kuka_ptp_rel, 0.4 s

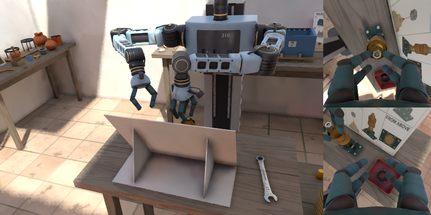R joints 73 88 -74 132 -98 55 -79, 451 -246 957, 47 33 -82, 58 -82 0, 39, tips 19 -28 131, 19 28 131, -19 27 131, -19 -27 131. L joints 87 -1 -82 70 -95 96 49, 472 -72 946, -1 0 -100, 93 -37 -1, 24, tips 19 20 131, 19 -20 131, -19 -20 131, -19 20 131. Torso joints 660. Base. Camera 1336 197 1503, -80 -34 -50, -34 94 -9

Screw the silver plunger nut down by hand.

R: PTP_REL {A1 -0.04, A2 -0.02, A3 -0.04, A4 0.02, A5 -0.09, A6 -0.05, A7 0.05}
R: GRIP(39.0)
L: PTP_REL {A1 -1.62, A2 -1.08, A3 2.60, A4 -4.17, A5 -3.09, A6 1.39, A7 45.71}
